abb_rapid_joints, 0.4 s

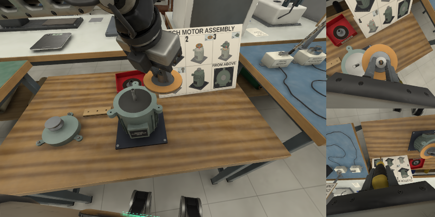R joints 134 54 -86 97 -68 112 -153, 393 -259 473, 29 3 -96, -36 93 -8, 29. L joints 105 33 -84 123 -95 83 64, 392 40 280, 38 -20 -90, -47 -89 0, 26. Torso joints 356. Base. Head 6 51. Camera 115 8 483, 63 7 -78, 11 -99 0
T_ROB_R: MoveAbsJ [134.1,53.5,-86.0,97.5,-68.4,111.6,-152.8], vmax, fine, tool0;
T_ROB_R: g_MoveTo 28.9;
T_ROB_L: MoveAbsJ [104.8,33.3,-83.9,123.1,-94.6,83.5,63.9], vmax, fine, tool0;
T_ROB_L: g_MoveTo 25.6;
Set_torso [355.8];
Set_base [0.0,0.0,0.0];
Set_head [6.1,50.9];

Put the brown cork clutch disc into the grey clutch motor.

T_ROB_R: MoveAbsJ [134.2,53.4,-85.9,97.6,-68.3,111.6,-152.6], vmax, fine, tool0;
T_ROB_R: g_MoveTo 0.5;
T_ROB_L: MoveAbsJ [104.9,33.4,-83.9,123.2,-94.6,83.7,64.4], vmax, fine, tool0;
T_ROB_L: g_MoveTo 0.0;
Set_base [19.3,2.2,10.5];
